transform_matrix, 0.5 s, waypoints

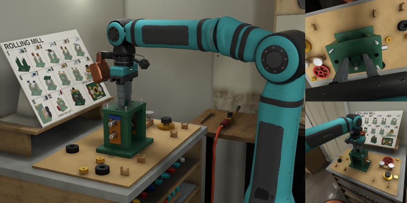R 531 -183 173, 0 0 -100, 8 100 0, 36. Camera -54 1172 576, 33 -91 -27, -94 -34 0
matrix: -0.997 0.076 0.001 0.531 0.076 0.997 0.000 -0.183 -0.001 0.001 -1.000 0.173; gripper: 0.036

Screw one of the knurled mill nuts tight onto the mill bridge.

matrix: -1.000 -0.021 0.001 0.535 -0.021 1.000 0.002 -0.165 -0.001 0.002 -1.000 0.243; gripper: 0.039
